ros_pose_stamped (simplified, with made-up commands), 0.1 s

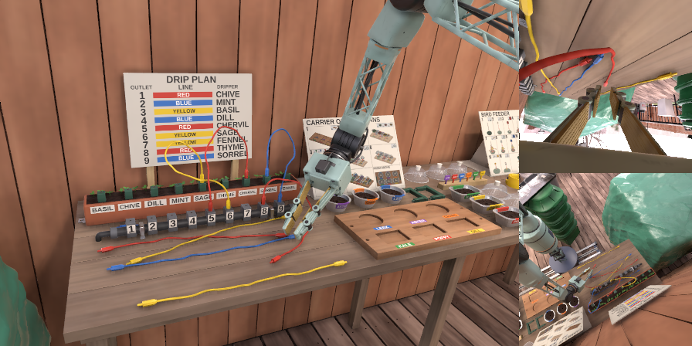R 330 -630 69, 70 44 -56, -53 85 0, 24. Base. Camera 774 166 602, -35 -85 -38, -93 36 6
pose: {position: {x: 0.3301, y: -0.6301, z: 0.0691}, orientation: {x: -0.243, y: 0.849, z: 0.129, w: 0.450}}
gripper: {position: 0.0244}
base: {forward: 0.0000, left: 0.0000, turn_left: 0.000}

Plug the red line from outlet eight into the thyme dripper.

pose: {position: {x: 0.3344, y: -0.6279, z: 0.0675}, orientation: {x: -0.241, y: 0.850, z: 0.128, w: 0.450}}
base: {forward: 0.0001, left: 0.0000, turn_left: 0.000}
